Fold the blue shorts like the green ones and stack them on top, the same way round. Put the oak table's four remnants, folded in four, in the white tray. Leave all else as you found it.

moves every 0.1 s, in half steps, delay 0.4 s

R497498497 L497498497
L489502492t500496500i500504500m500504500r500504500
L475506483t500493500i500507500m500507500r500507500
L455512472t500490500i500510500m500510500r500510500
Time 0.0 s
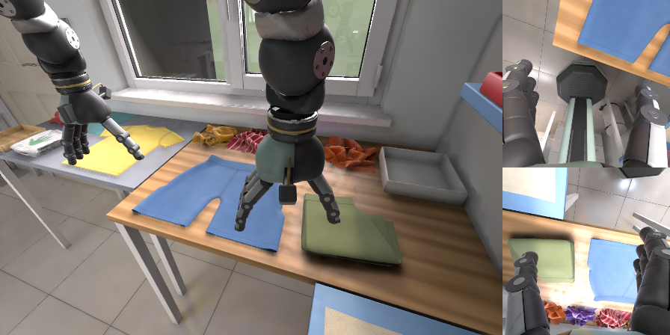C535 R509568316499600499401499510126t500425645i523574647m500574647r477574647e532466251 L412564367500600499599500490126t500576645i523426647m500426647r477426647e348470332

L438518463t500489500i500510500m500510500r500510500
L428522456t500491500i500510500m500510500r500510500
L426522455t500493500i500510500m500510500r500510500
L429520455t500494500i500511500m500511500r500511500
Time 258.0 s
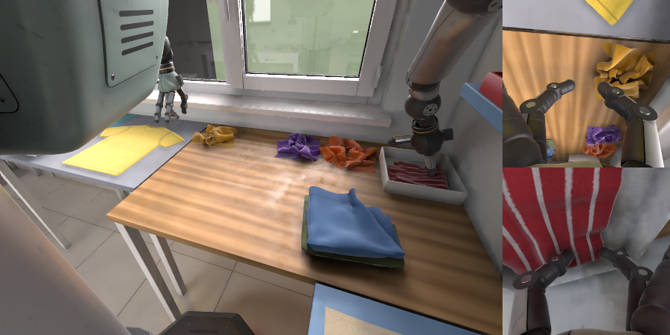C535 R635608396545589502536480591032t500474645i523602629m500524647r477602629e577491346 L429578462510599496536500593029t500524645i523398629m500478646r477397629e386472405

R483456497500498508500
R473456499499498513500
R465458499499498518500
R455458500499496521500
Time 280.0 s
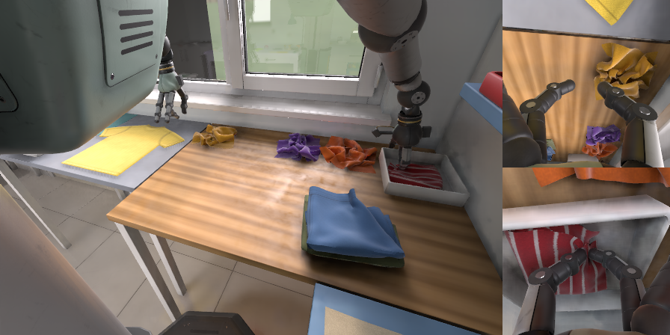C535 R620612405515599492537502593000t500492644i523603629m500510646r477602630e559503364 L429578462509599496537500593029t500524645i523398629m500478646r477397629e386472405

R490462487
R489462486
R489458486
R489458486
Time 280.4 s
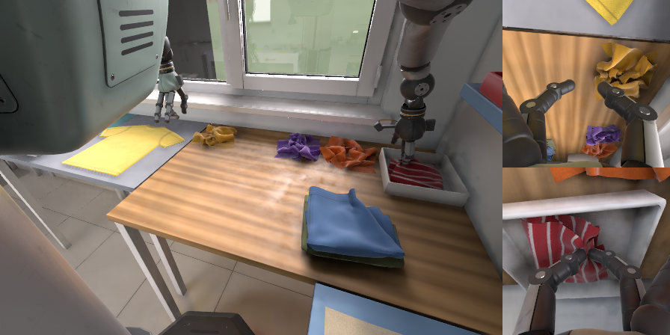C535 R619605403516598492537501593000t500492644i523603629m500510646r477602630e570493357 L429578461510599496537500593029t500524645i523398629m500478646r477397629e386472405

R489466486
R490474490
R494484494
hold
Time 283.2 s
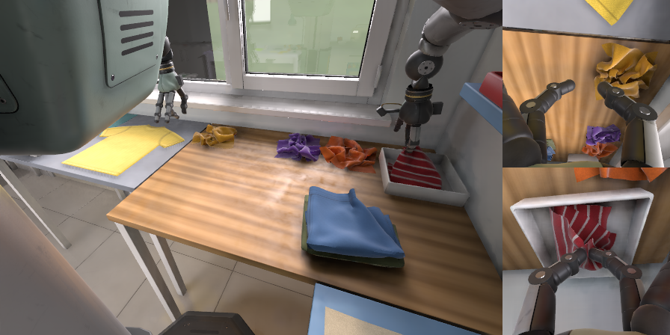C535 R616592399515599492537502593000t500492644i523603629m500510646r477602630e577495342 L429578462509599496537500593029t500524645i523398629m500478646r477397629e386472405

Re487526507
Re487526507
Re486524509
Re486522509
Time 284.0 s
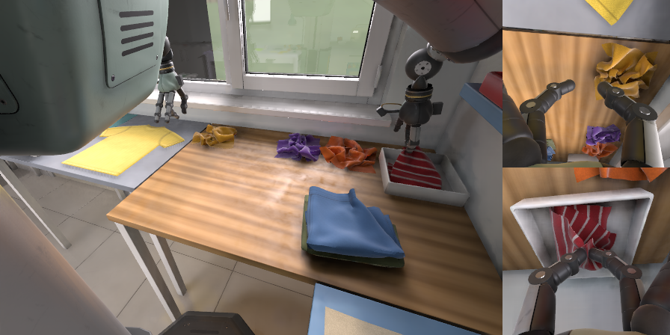C535 R616592399515598492537502593000t500492644i523603629m500510646r477602630e574506341 L429578462509599496536500593029t500524645i523398629m500478646r477397629e386472405

Re483524509
Re482524507
R497496500e482522507
R499496496
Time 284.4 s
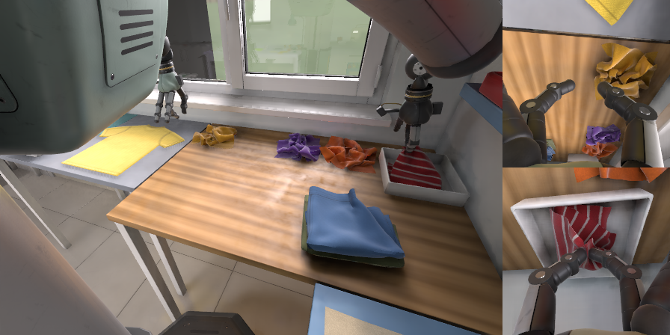C535 R616591399515599492537502593000t500492644i523603629m500509646r477602630e571511341 L429578462510599496536500593029t500524645i523398629m500478646r477397629e386472405

hold
hold
hold
hold
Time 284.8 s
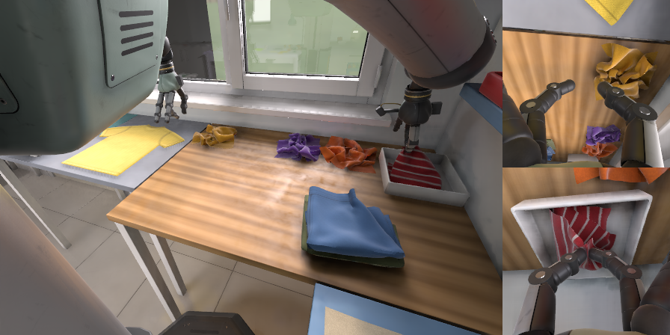C535 R615592399515599492537502593000t500492644i523603629m500509646r477602630e569514341 L429578462510599496536500593029t500524645i523398629m500478646r477397629e386472405

R499494499 L499496496
R499486499e497490506 L499488496e508496500
R497474497e497476506 L497476497e508482500
R496460496e499462504 L497462497e510468499
R496448496e500454506 L497450497e508458500
R497442497e499450510 L497444497e507454499
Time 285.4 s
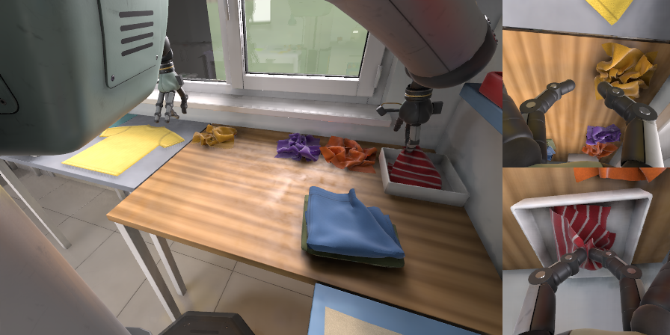C535 R616591399515598492537502593000t500492644i523603629m500509646r477602630e569514341 L429578461509599496537500593029t500524645i523398629m500478646r477397629e386472405

R497446497e499452510 L497448497e508456500
R494450497e499452507 L497452497e508460500
R494450497e499454507 L497452497e508460500
R496448496e500452506 L497454497e508460500
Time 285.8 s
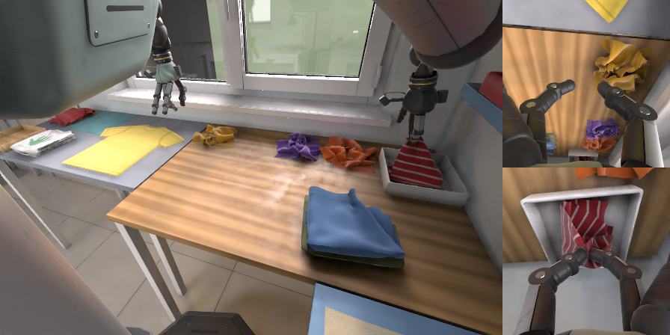C535 R616582399516598492537502593000t500492644i523603629m500509646r477602630e569507341 L429569462510599496536500593029t500524645i523398629m500478646r477397629e386464405

R494452494e500452506 L497456494e510462499
R494454494e501452501 L497458494e511464500
R494464494e499458501 L497468497e513470499
R496482496 L497484497
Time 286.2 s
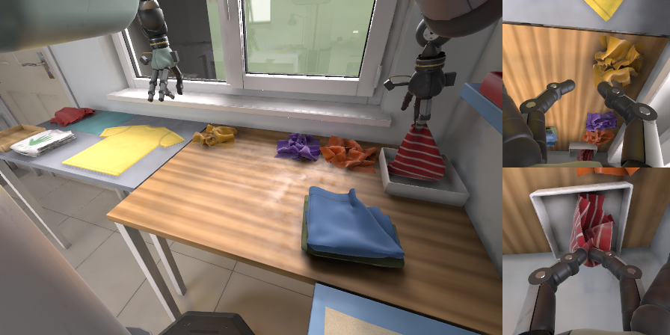C535 R616572400515598492537502593000t500492644i523603629m500509646r477602630e569497342 L429558462510599496536500593029t500524645i523398629m500478646r477397629e385454405

hold
hold
R499494499
hold
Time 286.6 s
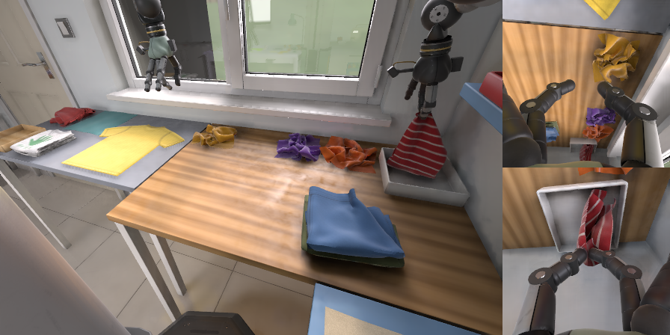C535 R616564399515598492537502593000t500492644i523603629m500509646r477602630e569487341 L429550462510599496537500593029t500524645i523398629m500478646r477397629e386445405

hold
hold
hold
Re508482506
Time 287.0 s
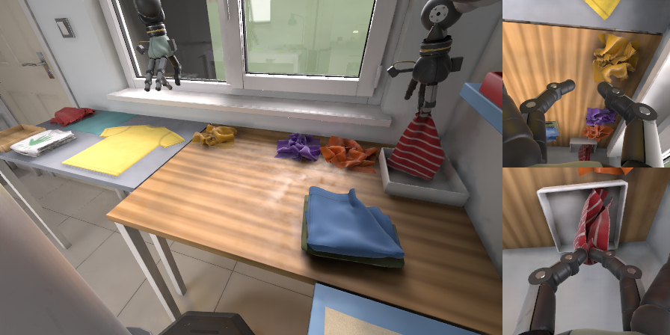C535 R616564399515598492537502593000t500492644i523603629m500509646r477602630e569487341 L429551462509599496537500593029t500524645i523398629m500478646r477397629e386445405

Re514470506
Re514470506
Re511474506
Re510474507
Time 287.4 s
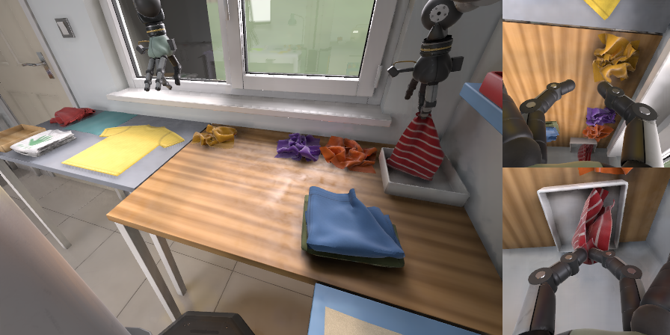C535 R616564399515598492537502593000t500492644i523603629m500509646r477602630e569487341 L429550462510599496536500593029t500524645i523398629m500478646r477397629e386444405

Re509474508
Re509476508
Re507476510
Re507476510
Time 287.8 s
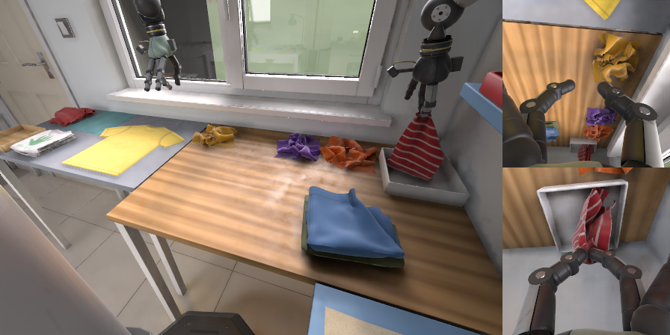C535 R616564399516598492537502593000t500492644i523603629m500509646r477602630e573480341 L429550462509599496537500593029t500524645i523398629m500478646r477397629e386444405

Re506476511
R497496494e504480510
Re504478510
Re503478514
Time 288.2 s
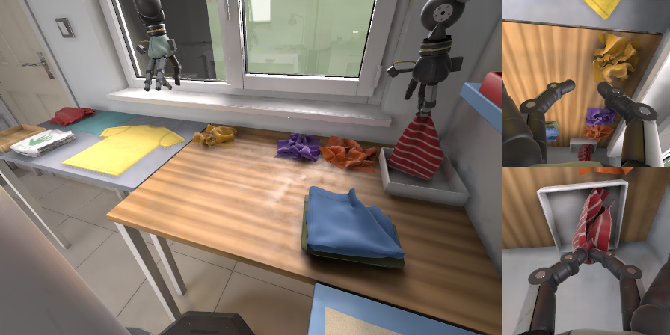C535 R616564400516598492537502593000t500492644i523603629m500509646r477602630e575476341 L429550462509599496537500593029t500524645i523398629m500478646r477397629e386444405

R497496497500502500500e500478514
Re499480516
Re499482513
Re500480514
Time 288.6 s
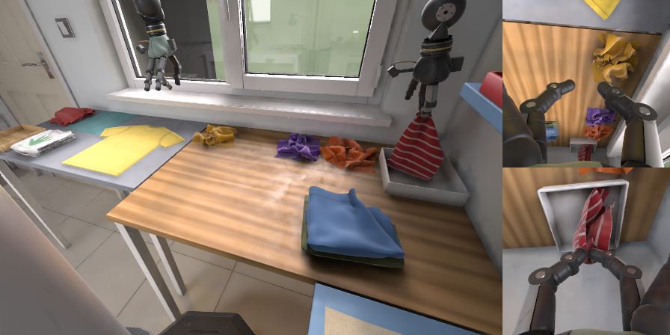C535 R616564399516598492537502593000t500492644i523603629m500509646r477602630e577471341 L429550462509599496536500593029t500524645i523398629m500478646r477397629e386444405

Re499480516
Re497480514
R497496497e497482517
Re496482516
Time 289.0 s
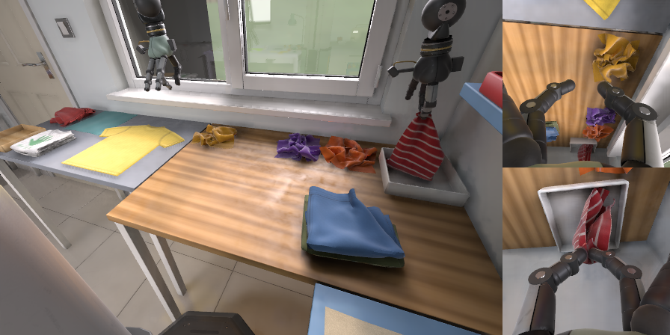C535 R616564399515598492537502593000t500492644i523603629m500509646r477602630e578466342 L429551462509599496537500593029t500524645i523398629m500478646r477397629e386444405

Re496482516
Re496484518
Re494482517
R497496497e494480520
